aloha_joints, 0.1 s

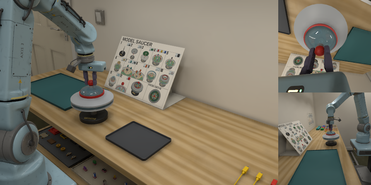R joints -27 13 -7 115 -15 61 -26, 437 148 169, 0 0 -100, -49 87 0, 24. Torso joints 431. Base. Camera -133 -666 552, 67 62 -41, 68 -74 0
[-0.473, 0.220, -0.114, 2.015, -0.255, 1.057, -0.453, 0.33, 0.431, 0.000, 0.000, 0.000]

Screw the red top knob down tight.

[-0.581, 0.240, -0.243, 2.000, -0.217, 1.061, -0.036, 0.00, 0.430, 0.000, 0.000, 0.000]
